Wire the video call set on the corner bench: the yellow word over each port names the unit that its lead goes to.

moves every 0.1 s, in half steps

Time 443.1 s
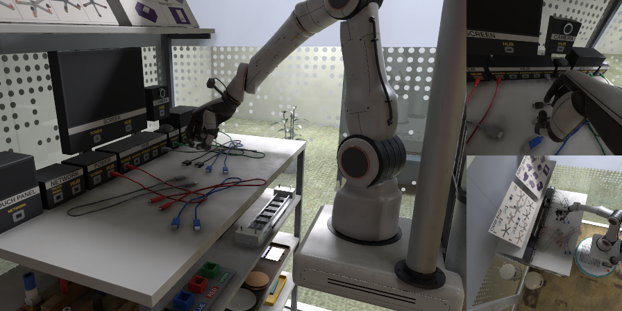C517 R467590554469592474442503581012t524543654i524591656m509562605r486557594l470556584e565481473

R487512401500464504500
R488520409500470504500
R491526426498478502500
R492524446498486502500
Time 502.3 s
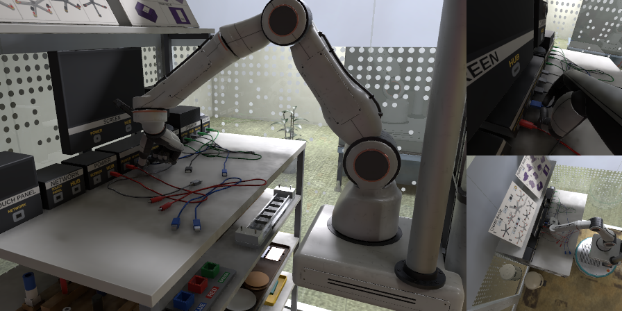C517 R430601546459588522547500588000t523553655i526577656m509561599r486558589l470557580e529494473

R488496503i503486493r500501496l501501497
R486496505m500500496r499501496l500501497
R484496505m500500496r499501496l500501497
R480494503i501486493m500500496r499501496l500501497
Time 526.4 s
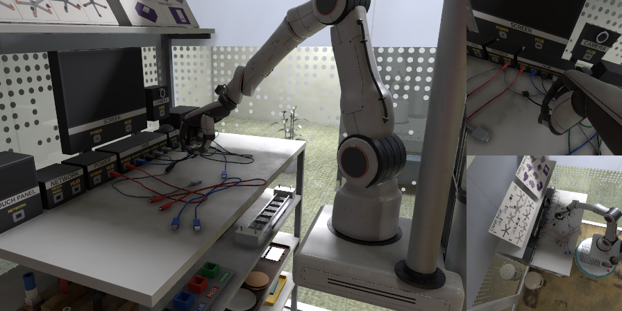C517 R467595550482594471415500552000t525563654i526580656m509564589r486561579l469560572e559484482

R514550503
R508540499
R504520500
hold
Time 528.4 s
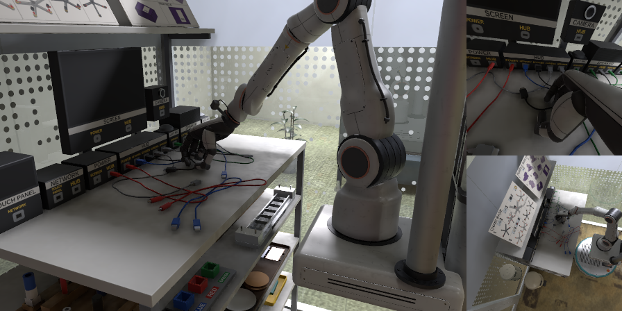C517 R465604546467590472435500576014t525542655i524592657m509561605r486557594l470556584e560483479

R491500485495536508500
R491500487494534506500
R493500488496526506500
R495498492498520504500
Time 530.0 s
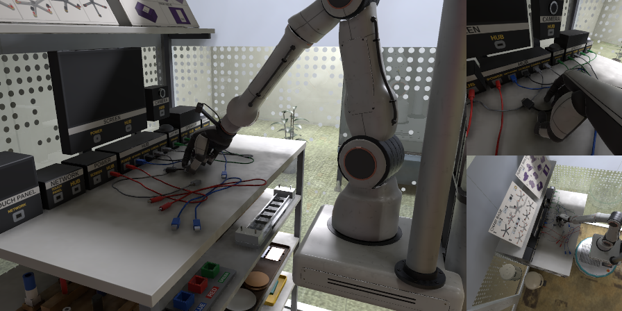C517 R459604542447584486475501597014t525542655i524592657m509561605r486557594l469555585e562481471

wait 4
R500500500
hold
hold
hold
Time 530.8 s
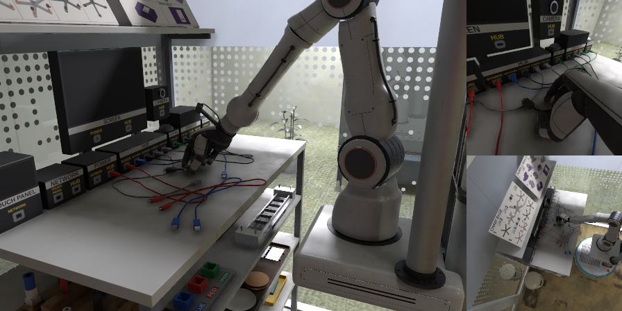C517 R459604542447584486474501597014t525542655i524592657m509561605r486557594l469555585e562481471

R500496502502494502500t499495500i499505500
R500498502502490502500t498489502i498510502
R500498504500488500500t497488506i498511505
R498498506500486500500
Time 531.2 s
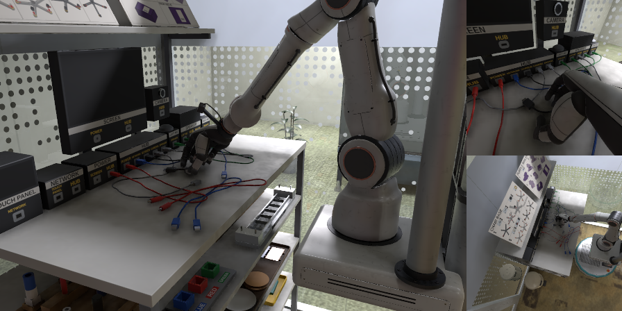C517 R459603543448584482467500595029t522531659i523602660m509562606r486557594l469555585e561481472

R498500506500482500500t497497503
R500504504500480498500t497498502i499503502
R500504504502482494500t496498501
R500504504503482492500t495498501
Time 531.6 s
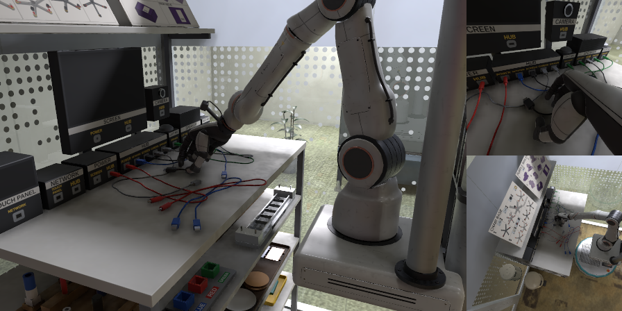C517 R459603543453585476455500589032t523529661i522603662m509562606r486557594l469555585e560482475

R500506504505482492500t497498500
R500506504507482489500
R500504504507486487500
R498502502509490485500t496499500i499504501
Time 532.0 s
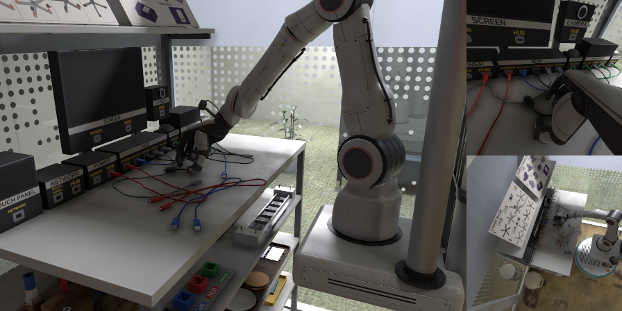C517 R459603544463590476446500584033t523528660i522603662m509562606r486557594l469555585e559482476

R500500500509496485500
R500496500507500489500
R500494500507502491500
R500490498507504491500t499500500
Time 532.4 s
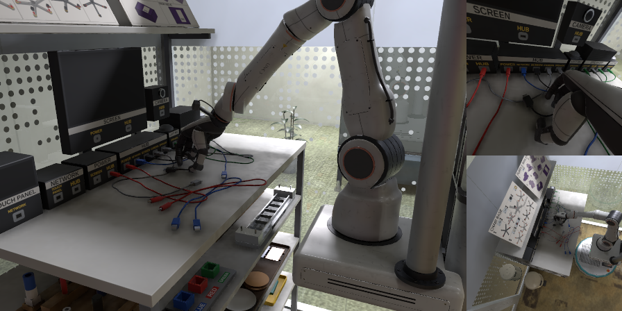C517 R459603544471594481446500584035t519528660i522607663m509562606r486557594l469555585e560482474

R500488496506506494500t501501500i500499499
R500488498504506494500t502501500i500498499
R500490496502506496500
R500490496502508496500t501500500
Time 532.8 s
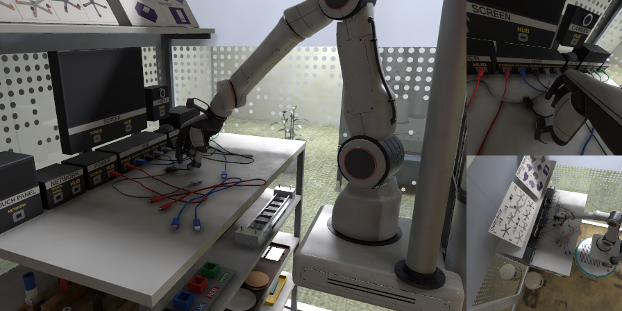C517 R459600544474595485450500587033t521529660i522605662m509562606r486557594l469555585e560482472

R500490496504508496500t501500500i500499500
R498490494504510496500
R500490494502514496500
R500490494502516496500
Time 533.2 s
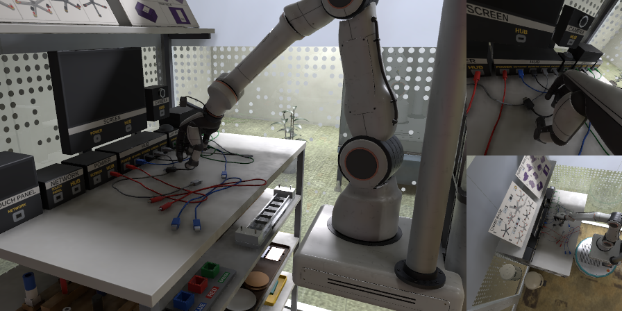C517 R459599543476596489458500591033t522529660i522604662m509562606r486557594l469555585e561481470

R499486492500520498500
R499482488500526502500
R499482486498530506500
R499486486497532512500
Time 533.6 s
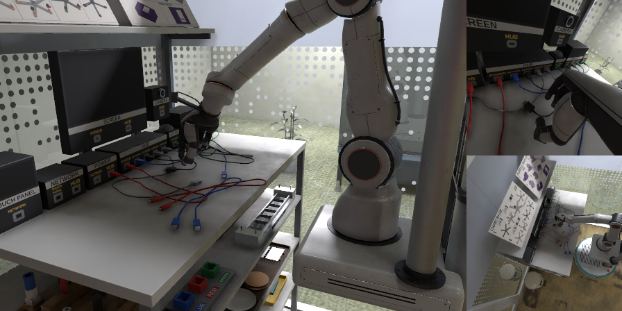C517 R458595541471595493477500597033t522529660i522604662m509562606r486557594l469555585e563481467

R499494486497532516500
R501498484497532518500
R501500486499532518500
R499502486499530520500
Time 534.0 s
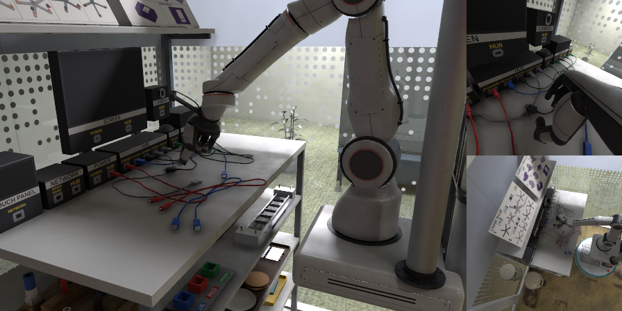C517 R458594538457590501501499600033t522529660i522604662m509562606r486557594l469555585e564480465

R499502490499522518500
R502502496499512510500
hold
R500500500500500500500
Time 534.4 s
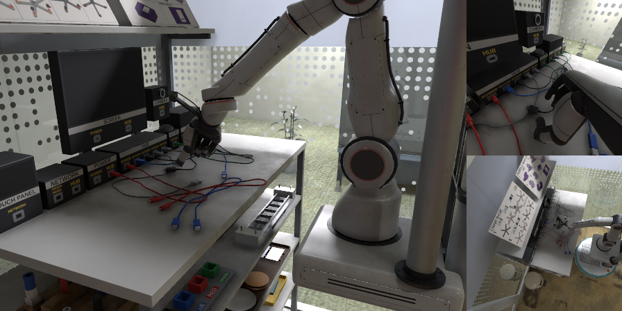C517 R457595537451587504509500600033t522529660i522604662m509562606r486557594l469555585e564480464

hold
hold
R500504500t501505494i501495494
R496510502t502510495i502490495
R494514502t502510496i502489496
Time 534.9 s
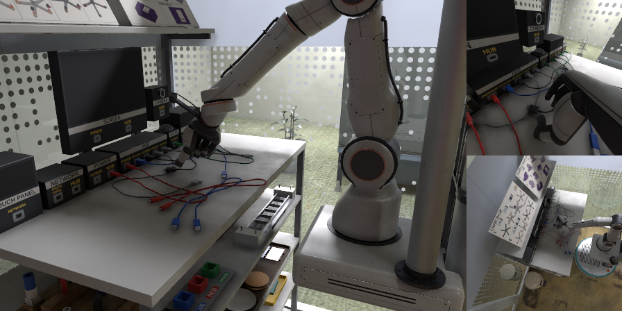C517 R456596538452587504509500600025t523534656i523599657m509562606r486557594l469555585e563480465

R494514502500500498500t501507499i501494499
R496514500i501495500
R496518500t500502500i500496500
R496518500i500497500
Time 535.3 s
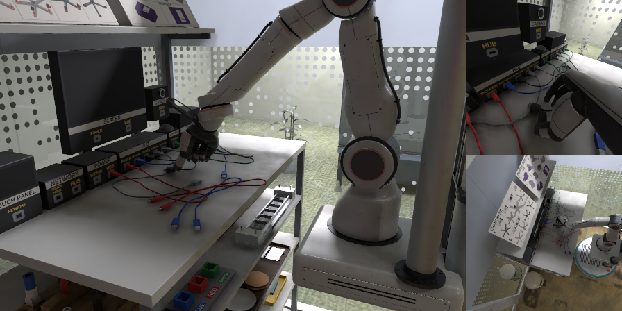C517 R455600538453588504509500600014t524541655i525591657m509562606r486557594l469555585e559481466

R498516500500500498500t500502500
R500514500t500499499i500498499
R500514500t501503498i501494498m500500497r500501497l501501498
R500512500t500500499i500499500m500501500r500501500l501500500
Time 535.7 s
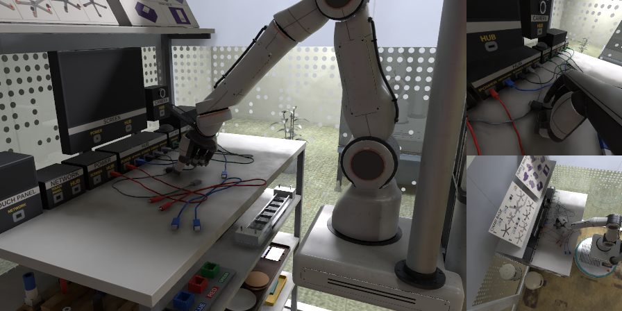C517 R454603538453588504509500600012t524542654i525590656m509561605r486557594l469555585e556482468

R500510500t501505499i501496499m500500498r500500498l501500498
Rt500500501i500502501m500500502r500500502l500500501
hold
hold
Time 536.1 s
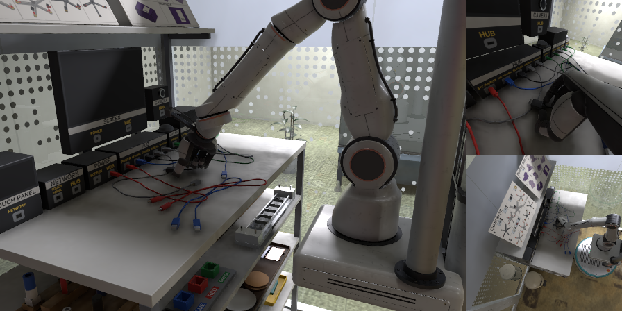C517 R454605538453588504509500600009t525544654i525588656m509561605r486557594l470556584e555482468

hold
Rt500503500i500497500
Rt500505500i500495500
Ri500495500
Rt500503500i501495500
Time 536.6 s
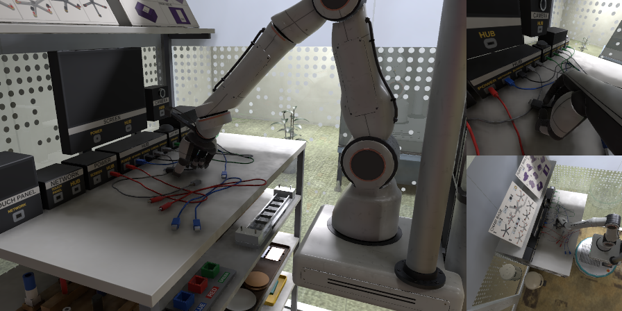C517 R454605538453588504509500600003t525548654i525585657m509561605r486557594l470556585e555482468

Rt500502500i501495500
Rt500502500i501495500
Rt500503500i500495500
Rt500504500i500495500
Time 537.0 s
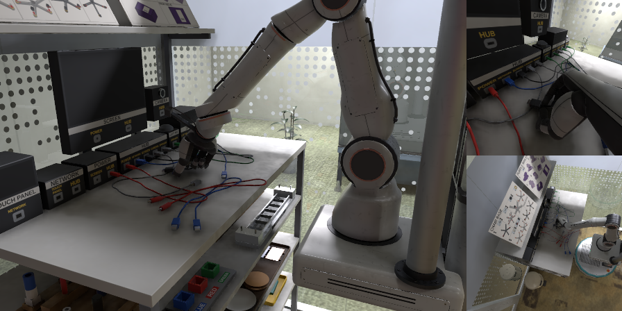C517 R454605538453588504509500600000t525551655i526579657m509561605r486557594l470556585e555482468

Rt500499500i500498500
Rt500503499i500496498m500500499r500500499l500500499
R502498500500502502500t501508496i502491495m500500496r500500496l501500496
R502498500500508502500t500505500i501495499m500501500r499500500l501500500
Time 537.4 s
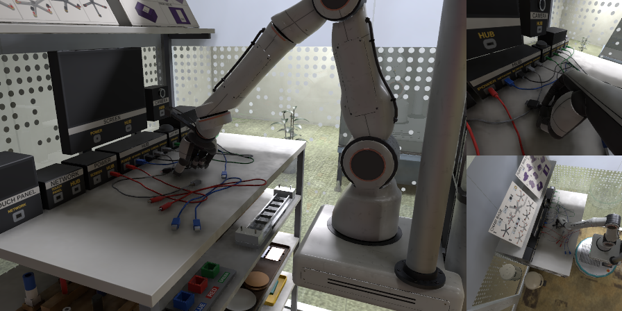C517 R454605538453588504509500600000t525554654i527575656m509561604r486557593l470556583e555482468

R502496500500514500500t500499501i500500501r500500501
R500482498t500503499i500498499m500500501r500500501l500500501
R496466498t500506497i500494497m500500495r500500496l500500496
R490452503t500508497i501493497l501500496
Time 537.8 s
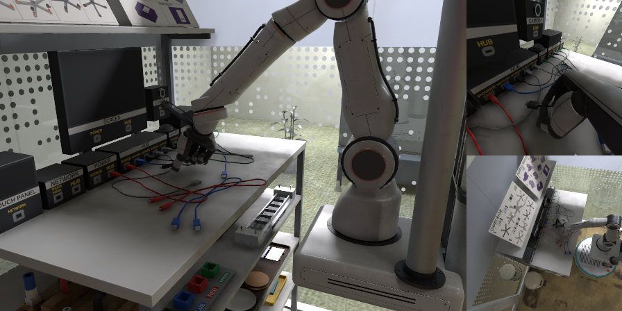C517 R453600538453588508516500599000t525554654i527574656m509562601r486557591l470556581e556482467

R486454505m500500495r500500496l501501496
R490470503t500506498i501495498m500500496r500500496l501501496
Rm500500496r500501496
R502498500i501494497m500500496r500501496l500501497
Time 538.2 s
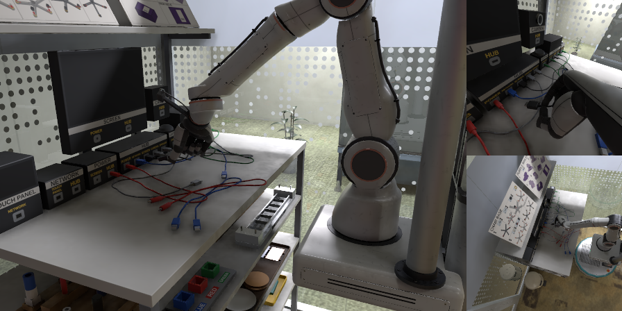C517 R452595538454588507516500599000t525554655i527574657m509562596r486557586l470557577e558481466

Rm500500496r500501496l500501497
R500496500m500500496r499501496l500501497
R498484502502504502500m500500496r499501497l500501497
R494468502506506504500m500501497r499501497l500501498
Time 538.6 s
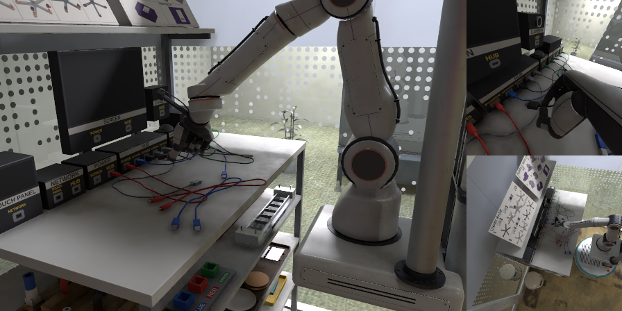C517 R451592539453588509517499598000t525554655i527574657m509562591r486558581l469558573e558481466

R490452503511512507500m500502498r500502498
R484446503515516509500l500501499
R476446504519518511500t500507497m500501499r500502499
R468450504521520511500t500508496i501492496
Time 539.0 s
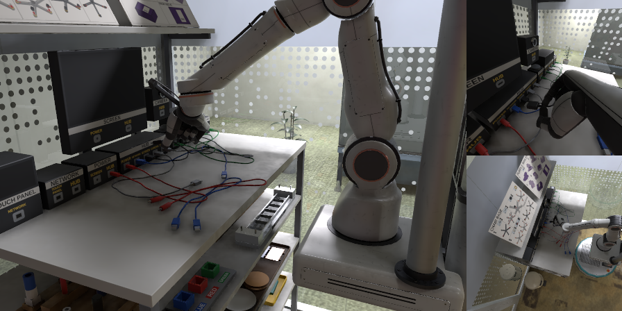C517 R447581540449582525529489595000t525554655i527574657m509564589r486560579l469560572e558481464

R460460507521520511500t501509495i502491495
R453470509521520511500t501511495i502490495
R447480514521518509500t501512495i502489494
R445486518519514507500t501513494i502488493
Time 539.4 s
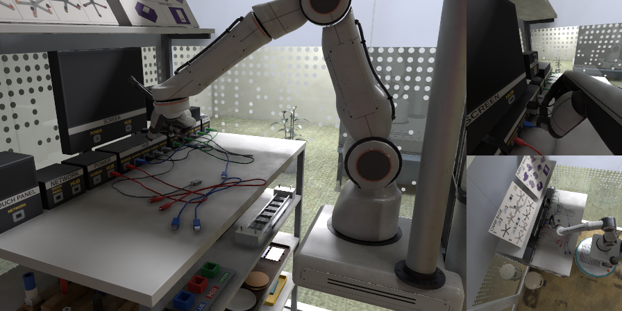C517 R436575544449574543543478588000t525555655i527574656m509564589r486561579l469560572e547484465

R453494517510508505500
R467498514504504504500
R484496507
R496496502
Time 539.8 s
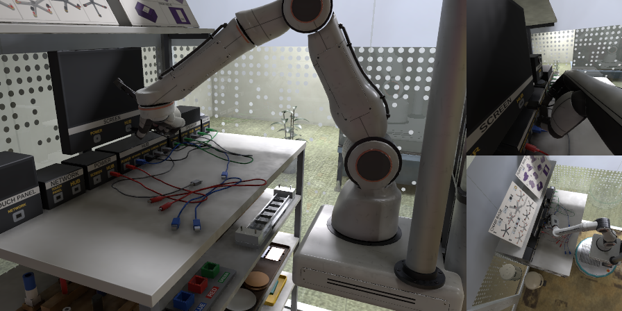C517 R430574547449572547546476586000t525555654i527574656m509564589r486561579l469560572e538488467

hold
hold
R496502502498504502500
R492504507496508504500
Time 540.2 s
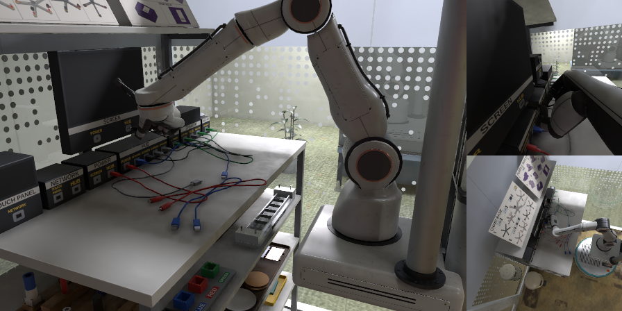C517 R429574547449572548548477585000t525555654i527574656m509564589r486561579l469560572e538488467

R490502507
R494500504
R494496504
R494496504
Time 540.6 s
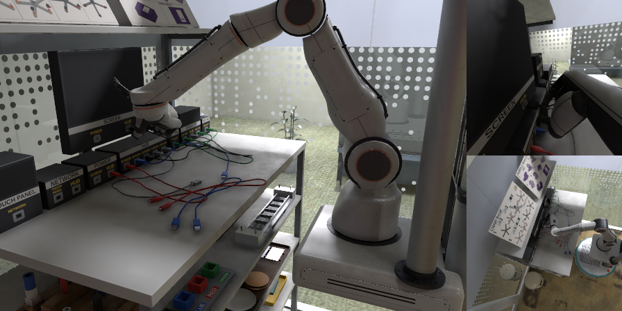C517 R427575548450572548549478584000t525555654i527574656m509564589r486561579l469560572e535490467

R494498502
R496498502
R496498502500500500500
hold
hold
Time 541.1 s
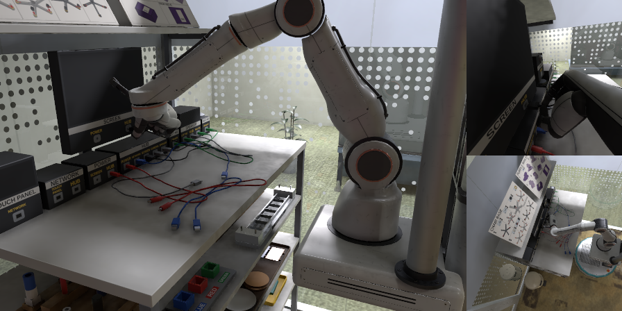C517 R427575549450572548549478584000t525555654i527574656m509564589r486561579l469560572e535490468

R502498498
R508498497
R508498497504500502500
R506496500508500505500
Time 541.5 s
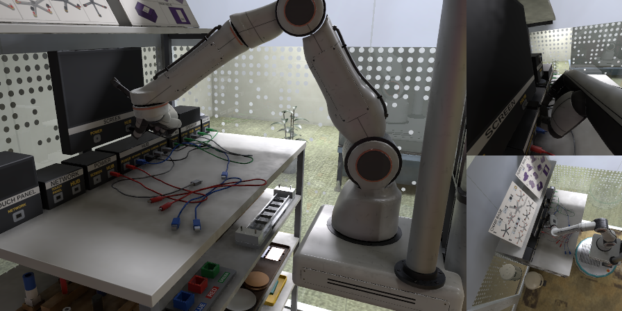C517 R428575548449571549549478584000t525555654i527574656m509564589r486561579l469560572e535490467

R504496500508500503500
hold
hold
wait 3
R504498500
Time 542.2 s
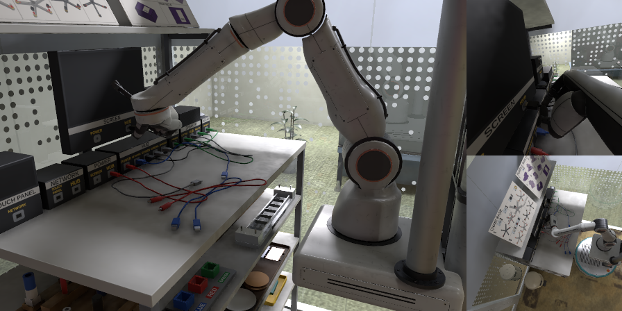C517 R428574549448568551550475583000t525555654i527574656m509564589r486561579l469560572e535490467

hold
hold
hold
R502500500496502500500
R502502500492502499500
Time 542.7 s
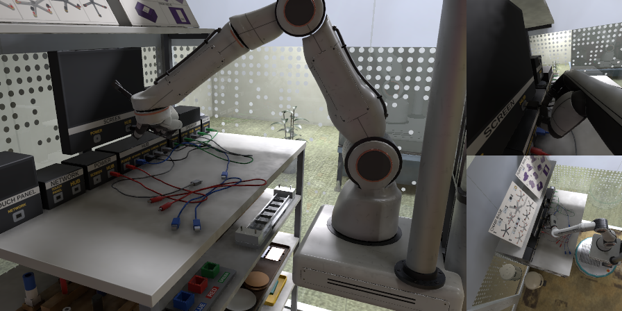C517 R428574549448569551550476583000t525555654i527574656m509564589r486561579l469560572e535490467

hold
hold
hold
R500498502
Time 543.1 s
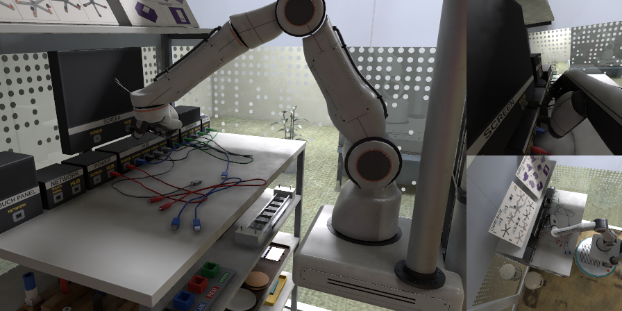C517 R428575548449571549550478584000t525555654i527574656m509564589r486561579l469560572e535490467

R498498502
hold
R500498500
hold
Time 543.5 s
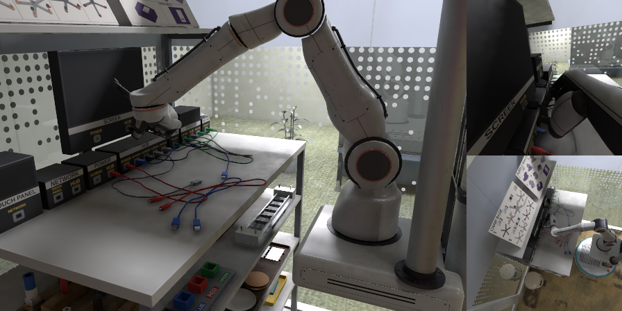C517 R427575549449571549550478584000t525555654i527574656m509564589r486561579l469560572e535490467

R500498502
R498498502
hold
R498496500
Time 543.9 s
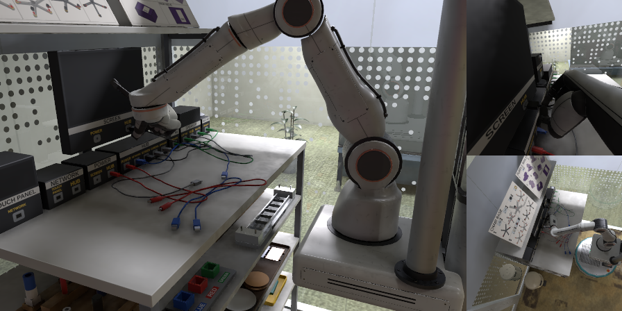C517 R427575549449571549550478584000t525555654i527574656m509564589r486561579l469560572e534490468

hold
hold
hold
R498496502496502496500
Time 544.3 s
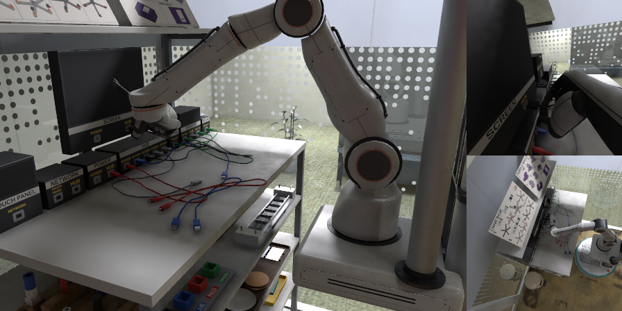C517 R427575549449571549550478584000t525555654i527574656m509564589r486561579l469560572e534490468

R498496502491504491500
R498494502491504487500
R496494502491504487500
R496494502491504487500
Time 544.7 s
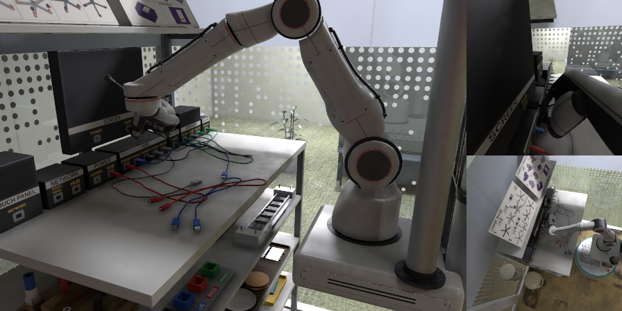C517 R427575549455576546551479584000t525555654i527574656m509564589r486561579l469560572e533491468

R496496502493502486500
R496496500495502490500
R494496500495502492500
hold
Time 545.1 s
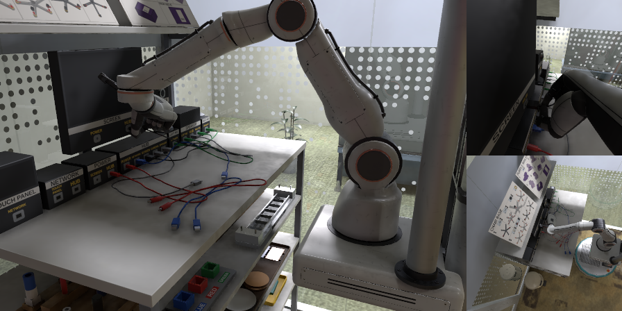C517 R427574549463582543551479584000t525555654i527574656m509564589r486561579l469560572e531492469

hold
hold
Rt501511495i502489495
R496500504t500508496i501491496
R494500504498500500500t500507497i501493497
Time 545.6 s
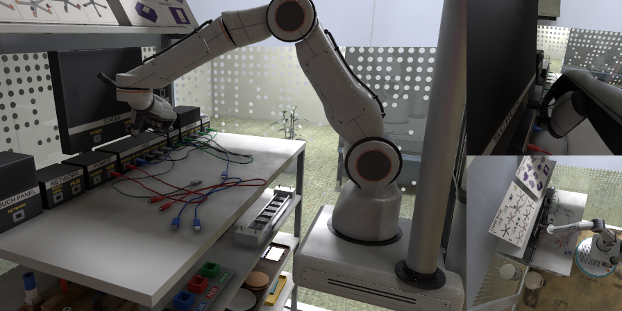C517 R427574549463583543550479584000t525555654i527574656m509564589r486561579l469560572e531492469

R492500505496502502500t500506498i501494498
R490498505494502502500t500505498i501495498
R490500505494502502500
R490498505494502502500t502504499i501495498
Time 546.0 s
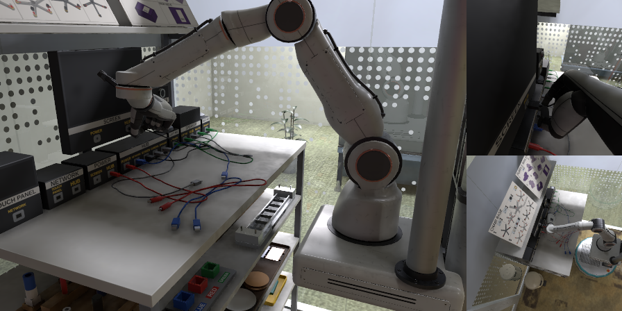C517 R426575549462583540552483584000t522556654i527575657m509564589r486561579l469560572e530493469

R490498503494504502500t502503499i501495498m500500501l501500501
R490498505492504503500i501496498m500499502r500500501l501499501
R490500505492502505500l501499502
Rm500499502r500500502
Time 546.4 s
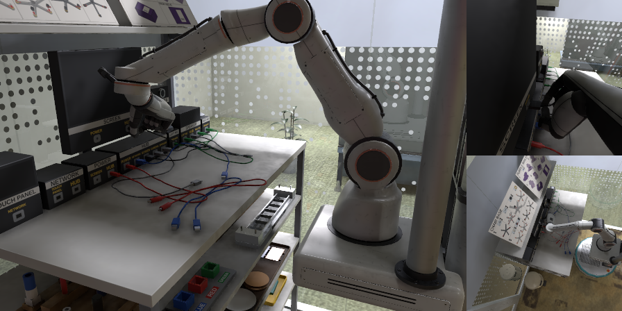C517 R425575549461584537555489583000t521556653i527575657m509563590r486561580l469559573e530493470

R494498502t503502500m500500502
Rr500499501l501499501
Rr500499501
Rt503503500i501495498m500500502l501499501
R492498501498500500500t503506498i501492496
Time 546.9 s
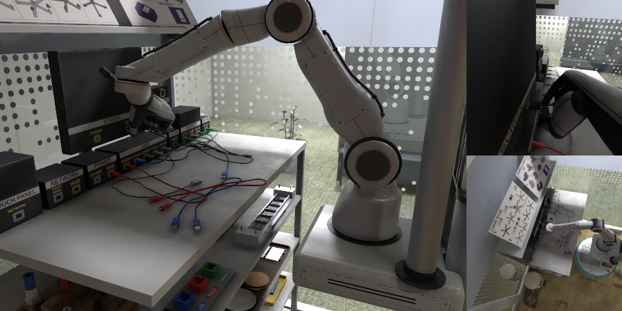C517 R425575549460584537555489583000t522556653i527575657m509563593r486559583l470558575e530493470

R490500501496500500500t504509496i502489494m500500499r499501499l500501500
R490500503t504509496m500500497r499501498l500501498
R488498503r500501497l500501498
R486498503500500500500m500501498r500501498l500501498
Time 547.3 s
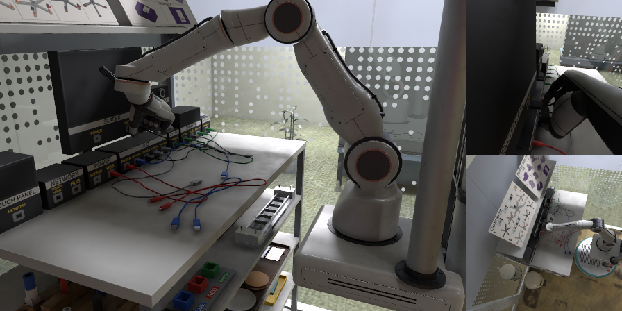C517 R425575549460584536555491583000t522557653i527575656m509563591r486560580l469559573e530493470

R484498503m500501498
R482498503
R484498503
R486494503
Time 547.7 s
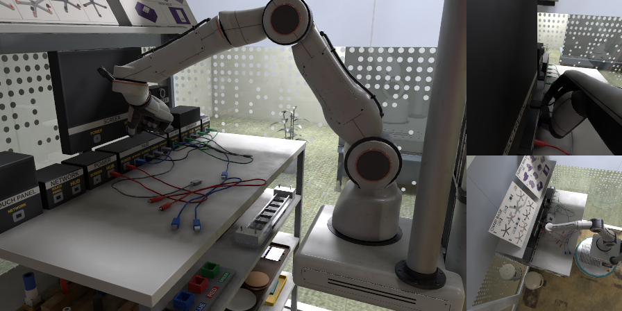C517 R424576549460584536556491583000t522557653i527575656m509564589r486561580l469559572e529494471

R484494503
hold
R482494505
hold
hold
